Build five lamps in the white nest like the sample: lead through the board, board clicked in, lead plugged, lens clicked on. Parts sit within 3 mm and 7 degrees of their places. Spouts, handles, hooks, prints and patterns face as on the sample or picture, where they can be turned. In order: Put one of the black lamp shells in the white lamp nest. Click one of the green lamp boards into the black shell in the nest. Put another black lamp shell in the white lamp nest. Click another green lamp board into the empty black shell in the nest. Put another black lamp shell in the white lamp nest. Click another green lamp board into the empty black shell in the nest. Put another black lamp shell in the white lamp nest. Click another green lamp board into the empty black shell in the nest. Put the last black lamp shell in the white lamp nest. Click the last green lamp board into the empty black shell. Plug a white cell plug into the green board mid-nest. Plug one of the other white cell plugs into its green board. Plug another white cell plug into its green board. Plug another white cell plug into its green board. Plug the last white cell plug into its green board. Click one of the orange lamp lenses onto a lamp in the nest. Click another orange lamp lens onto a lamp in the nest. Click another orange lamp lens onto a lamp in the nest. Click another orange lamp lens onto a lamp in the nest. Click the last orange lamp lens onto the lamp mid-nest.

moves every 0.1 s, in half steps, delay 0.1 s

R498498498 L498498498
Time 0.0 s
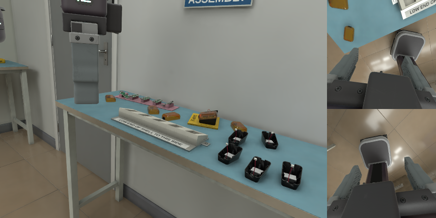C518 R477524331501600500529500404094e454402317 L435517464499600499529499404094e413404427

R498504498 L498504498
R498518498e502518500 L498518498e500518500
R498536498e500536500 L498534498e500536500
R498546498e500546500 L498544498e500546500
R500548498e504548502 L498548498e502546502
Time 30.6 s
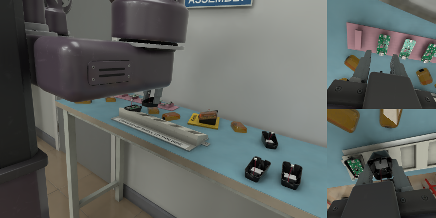C518 R495560454491599488579500439042e499446421 L468559529500600500587500451043e449456479

R488524481509500493500 L502518496
R490518483507500495500 L502540496
R493520489 L504560496
R495522489 L507570495
R495514489 L504556496
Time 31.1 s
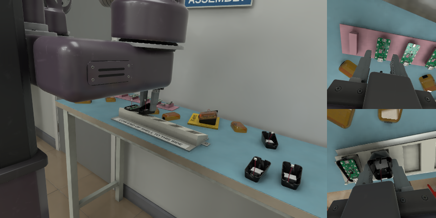C518 R492567451494600493579500439042e496448421 L469569529500600500587500451043e450463480

R493502489498500502500 L500536496
R495502491489500509500 L500514496
R498510496480500516500 L500502496500500500483
R500514496480500516500 L500498498500500500500
R498512498487500513500
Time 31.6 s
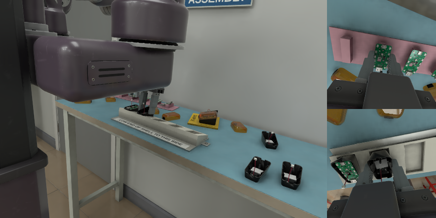C518 R492569449487598483579500439042e498452423 L469576528500600500587500451030e451470481

R498506498493500507500
L500498496500500500493
hold
L500498498500500500504
R500500496500500500511
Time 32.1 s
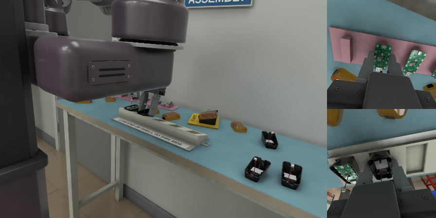C518 R491570449483596479579500439042e500456425 L469576529500600500587500451030e451470481

L500492498
L500484498
R502488500 L500466496
R504472502 L500446496
R508448499 L503430490
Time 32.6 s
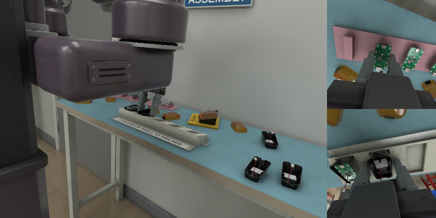C518 R492569449483596478579500439053e500456424 L469571529500600500587500451031e451467481

R513422489500500500511 L506426479
R532426467502502498500 L515440457500502500500
R557454440505502494500 L523462436500504500500
R575482419505502494500 L530480423500506500500
R581496414505504494500 L533490419
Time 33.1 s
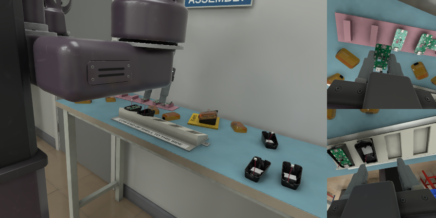C518 R501555441485597481578500438064e504441417 L473557519500600501586500449031e452451475

R579502414505504494500 L530496421498504500500
R580504412505502492500 L531500419498504500500
R580504412505502492500 L531498419498504500500
R580502412505502492500 L531496419498506500500
R582502412505504492500 L531498419
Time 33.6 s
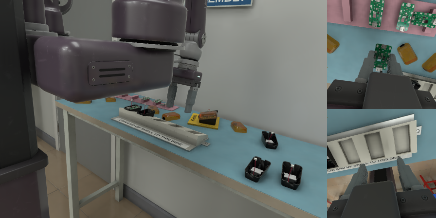C518 R522555419489598487576500435064e518434407 L481556498500600501584500446031e458443465

R579504414505504492500 L531498419500504500500
R579504414507502493500 L531498419500504500500
R577504416509502495500 L529498419498506500500
R577502416509504495500 L528498421
R579502416507504493500 L530498421498504498500
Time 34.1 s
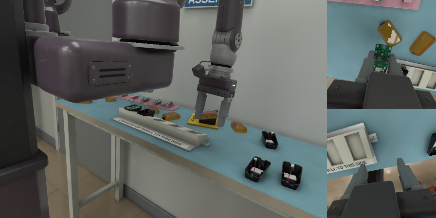C518 R544556397492600495574502433064e535431392 L489556477499600501581501442031e465438454

R577504416505502492500 L528498425498504500500
R577504418503502492500 L525498430498504500500
R570502425503504492500 L522498444500504500500
R561502438 L517498457
R545500452501502494500 L509498469498502498500
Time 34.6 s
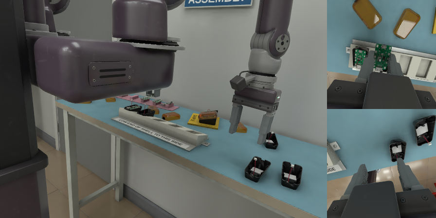C518 R564557377498600500572502431064e549432372 L496556460499600501580501439031e471435443

R530500467 L506498479
R516500482500500496500 L503498486
R507500493500500498500
R500498498
hold
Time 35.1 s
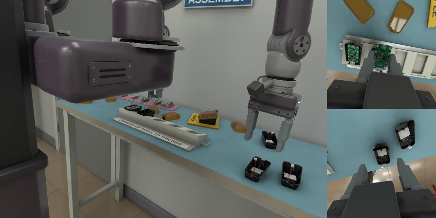C518 R570558371500600500572500431064e552433366 L498556455500600500579500439031e472435440

hold
hold
L496500500
R496498502 L494500501
hold
hold
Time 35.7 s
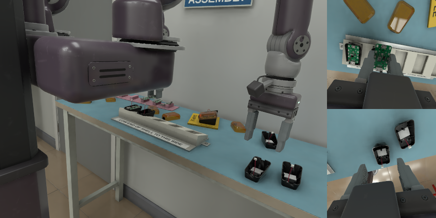C518 R569558371500600500572500430064e552433366 L497556455500600500579500439031e472435440

hold
hold
L491504491
L482512482500502500500
L473518473
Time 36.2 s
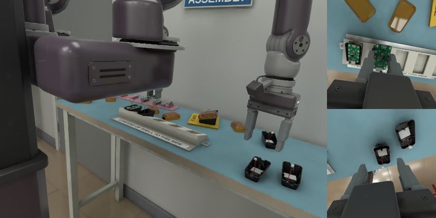C518 R569558371500600500572500430064e552433366 L496557454500600500579500439031e472435440

L469520469
L473518473
L482510482500502500500
L491504491
L496500498
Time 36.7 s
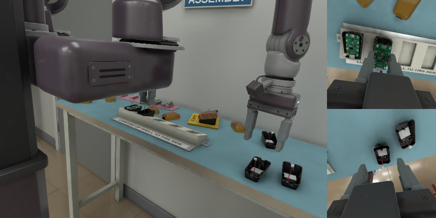C518 R569558371500600500572500430064e552433366 L491561448500600500578500438031e472437438

hold
hold
L498506500
L498512500
hold
hold
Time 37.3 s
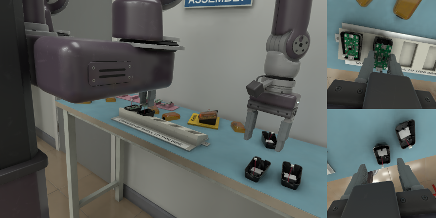C518 R569558371500600500572500430064e552433366 L491563448500600500578500438031e473438438

hold
L496508498
L494518497
L494522497
L496522498
L498516498
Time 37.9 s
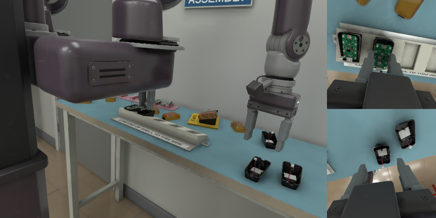C518 R569558371500600500572500430064e552433366 L490566448500600500578500438031e475441439

L496512498
L496506500
hold
R496498500
hold
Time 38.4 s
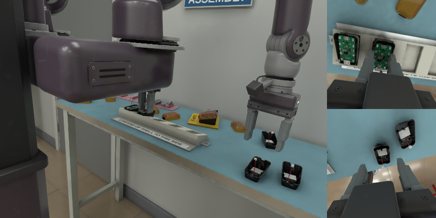C518 R569558371500600500572500430064e552433366 L490569447500600500578500437031e476443439

L498502500500500500510
L498502500500500500507
hold
hold
L498500502
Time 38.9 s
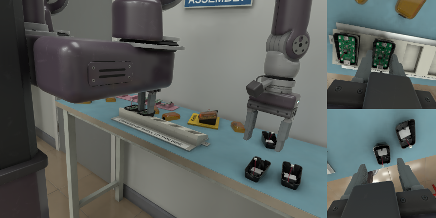C518 R569558371500600500572500430064e552433366 L490569447500600500578500438038e476443439

L503494508
L508486517
L510486521
R498500500 L508490519500500498462
R498518498 L503494510
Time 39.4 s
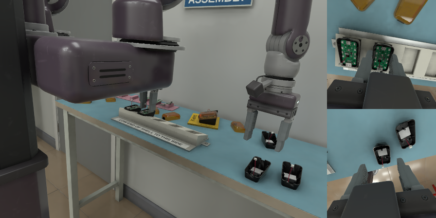C518 R569558371500600500572500430064e552433366 L492567451500600500578500438038e475442441

R498540498500502500500
R498562498 L500498500
R500570498
R498558498 L494504495
R496536498 L491510493
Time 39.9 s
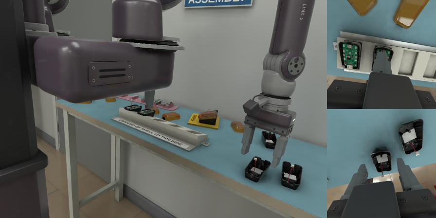C518 R570570370499600500571501430064e558444367 L493566452500600500578500437000e475442441

R496514500 L493516493
R496502500500502498473 L494520495
L496520498
R500498500500500500500 L496524500
R500498502500500500492 L496526500
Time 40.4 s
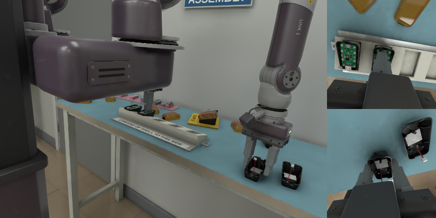C518 R569575370500600500571500429042e560449368 L492568451500600500578500437000e476444441

R500498502500500500500
hold
hold
hold
L496526500502498500500
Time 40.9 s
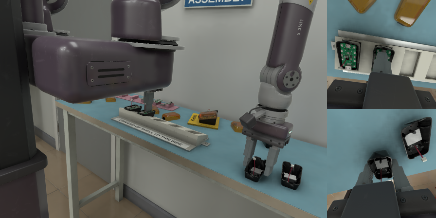C518 R569575370500600500571500429042e559449367 L492568451500600499578500437000e476444442

hold
hold
hold
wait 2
R502498504
hold
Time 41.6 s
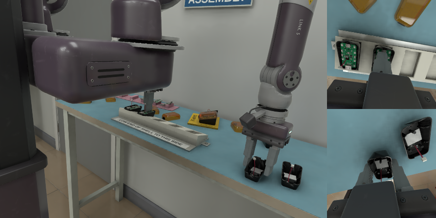C518 R569575370500600500571500429042e559449367 L492568451499600500578500438000e476444441

R502500504
hold
hold
hold
hold
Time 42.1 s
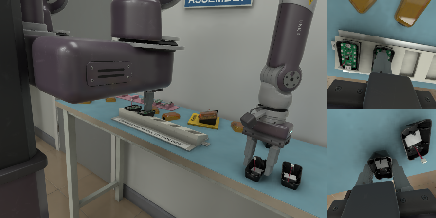C518 R570575370500600500571500429042e559449368 L492568451499600500578500438000e476444441

R500482502 L496516498
R500462502 L496502500
R495432506 L500480502500500498500
R489412513 L501456508
R464424536500498502500 L500434520
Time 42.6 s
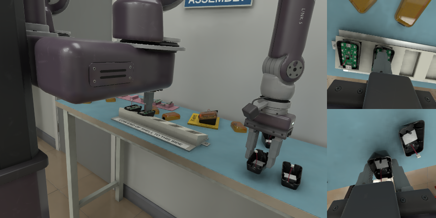C518 R570567371500600500571500429042e556442367 L492567451499600500578500438000e475443441

R441454566498496504500 L496432536500498500540
R429482583497494506500 L492458561500496500540
R426498589497496506500 L489488585500496500540
R426504589495496506500 L486504593500496502500
R426504589495496506500 L484506593500494502500
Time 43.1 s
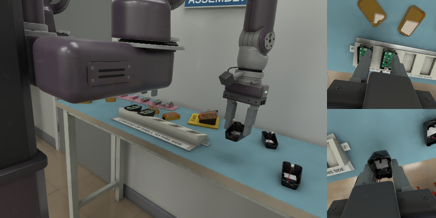C518 R556556387498600498573500431042e544431380 L492555464501600500579500439043e468435445

R425504587496496504500 L484504593502494500500
R425504585496496504500 L482504593502496500500
R427504587498496504500 L484504595502496500500
R427504587498496504500 L484504593502494500500
R426504589498496504500 L486506591502494500500
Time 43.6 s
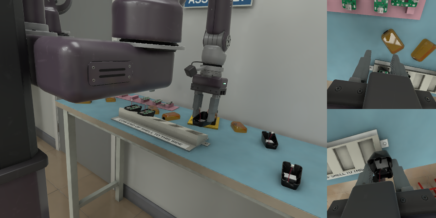C518 R537557411495600492575498434042e529433399 L488557488500600499582500443043e463441459

R427504587497496506500 L486506591502496500500
R427504587499494508500 L485504589502496500500
R429504583499496506500 L485502581502496500500
R440504572500496504500 L489502563502496500500
R452504557498496504500 L493502550
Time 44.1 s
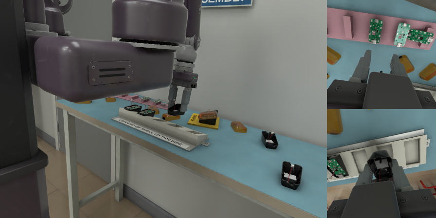C518 R518558434492599489578499437042e514438412 L485558512500600499584500446043e459451470

R464502538 L496500534502498500500
R475500526 L498500522
R489500511502500502500
L500498500
hold
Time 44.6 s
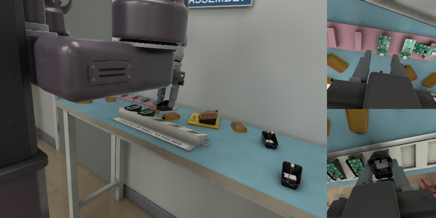C518 R509559444491599488579500439042e508442416 L483559521500600500585500448043e458456474

R500498498
hold
hold
R500500496 L500498496
hold
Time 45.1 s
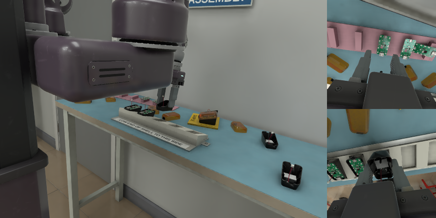C518 R509559444491599488579500439042e509442416 L483559521500600500585500448043e458456474

L502498496
R500498496
hold
hold
R495512489504502498500
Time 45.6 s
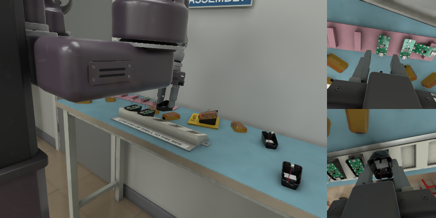C518 R509559443491599488579500439042e509442416 L484559521500600500585500448043e458456474

R490524481507502495500 L500500496
R488528479507502493500 L500518496
R490522485507502495500 L501540494
R491522487 L503560494500502500500
R495520491502500500500 L504568496
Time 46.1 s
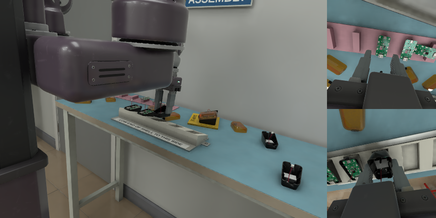C518 R507564440494600493578500437042e506444416 L484563520500600500585500448043e459459475

R495512489 L502556496
R493504489498500502500 L500536496
R495504491489500509500 L500514496
R498510496480500516500 L498504496502500500483
R498514496480500516500
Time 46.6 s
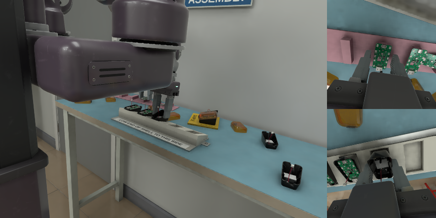C518 R506568438492599490578500437042e507447418 L484576520500600500585500447043e460469476

R498512498487500513500
R500508498493500507500 L500496498500500500493
hold
L500496498500500498504
R498500496 L500498498
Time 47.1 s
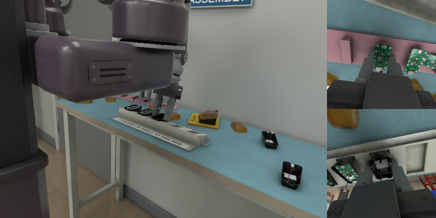C518 R506570439482596479578501438042e510452421 L484576520500600500585500447030e460469476

L500498498500500500500
hold
hold
hold
R500500496500500500511 L498486498
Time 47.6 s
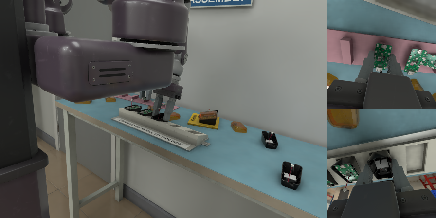C518 R506570438482596479578501438042e510452421 L485576520500600500585500447031e460469476

R500498496 L498472498
R502486500500500498500 L500450496
R506466503 L503432492
R512438501 L506426477
R523422494502498500511 L515434455500502500500
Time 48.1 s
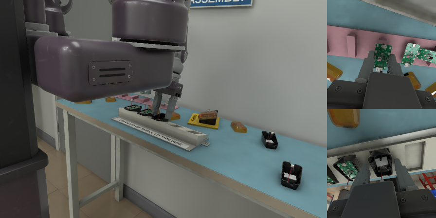C518 R506567439483596479578500438053e510450420 L485566520500600501585500447031e459461475

R554436486504492498500 L523456432
R587464479508486499500 L529478417498504502500
R605488475508484499500 L531492411498504502500
R611500473508484497500 L533496411498504500500
R611504473511482495500 L531498411
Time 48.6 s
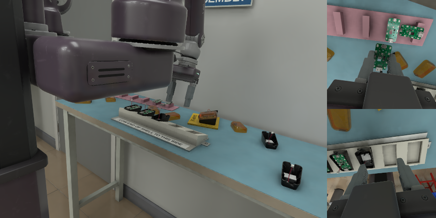C518 R523554435485597482583503444064e519439412 L490556503500600501583501445031e463447465

R611504473511482495500 L530498409498504500500
R611504473509482495500 L530498409
R613504474509482493500 L531498411498504500500
R615504474511482493500 L531498411
R613504474511482493500 L531498411500504500500
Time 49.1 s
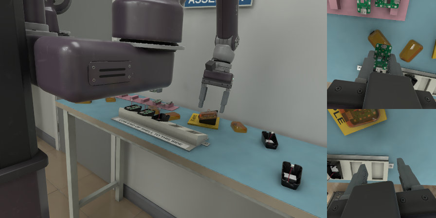C518 R552556429490599489591504458064e535441404 L499556480500600500582501442031e470441453

R611504475509484493500 L529498411
R611504473507484493500 L529498411498504498500
R611502475509482493500 L529498415
R605502477509482493500 L526498422498502500500
R591502479507486493500 L521498436498502500500
